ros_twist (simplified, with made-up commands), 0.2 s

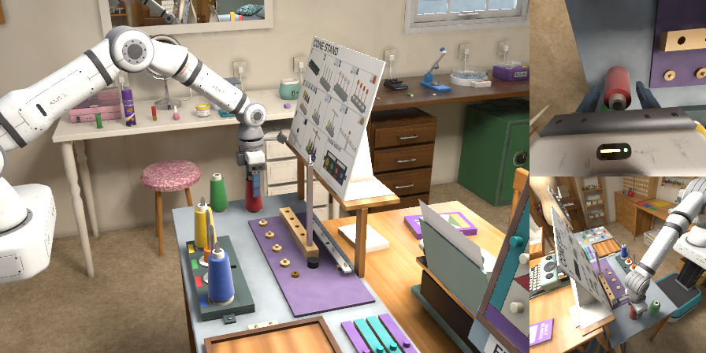R 710 149 71, -1 0 -100, -5 -100 0, 66. Camera 355 -1150 671, 26 88 -39, 95 -30 -3

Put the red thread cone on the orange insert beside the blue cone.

twist: {linear: {x: 0.002, y: -0.001, z: -0.005}, angular: {x: 0.00, y: 0.00, z: 0.00}}
gripper: {position: 0.066}
